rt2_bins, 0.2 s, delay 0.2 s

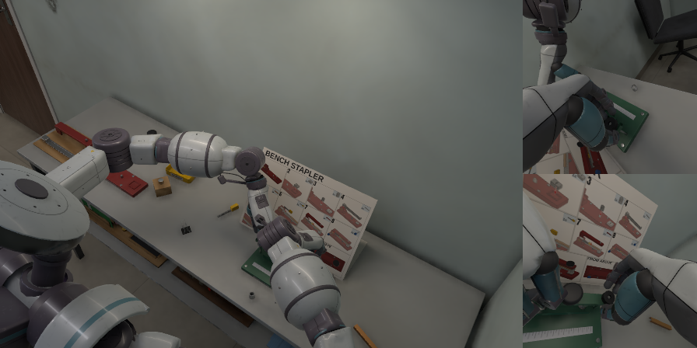R 667 -331 114, 0 1 -100, 90 -44 -1, 33, tips 21 31 153, 34 85 155, 9 84 154. L 669 -169 115, 1 -2 -100, 49 87 -1, 32, tips 21 -31 153, 34 -84 154, 9 -84 154. Base. Camera -37 -653 1250, 58 40 -71, 58 -82 1

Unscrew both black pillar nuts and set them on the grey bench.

0 128 128 128 128 128 118 185 128 128 128 128 128 128 128 128 128 128 128 127 127 127 119 186 128 128 128 128 128 128 128 128 128 128 128 128
